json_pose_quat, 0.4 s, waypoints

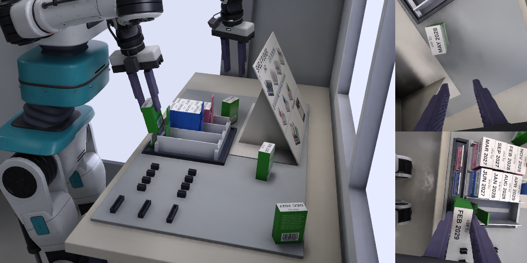R 290 -33 133, 25 12 -96, 97 -10 24, 29. L 493 278 164, 10 22 -97, -90 44 1, 44. Base. Camera 584 -1228 632, -12 90 -42, 99 15 5
{"right": {"position": [0.290, -0.033, 0.133], "rotation": [0.041, 0.730, 0.669, 0.132], "gripper": 0.029}, "left": {"position": [0.493, 0.278, 0.164], "rotation": [0.103, -0.525, 0.842, 0.067], "gripper": 0.044}, "base": [0.000, 0.000, 0.000]}

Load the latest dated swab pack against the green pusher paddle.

{"right": {"position": [0.318, -0.035, 0.129], "rotation": [0.042, 0.730, 0.669, 0.136], "gripper": 0.028}}
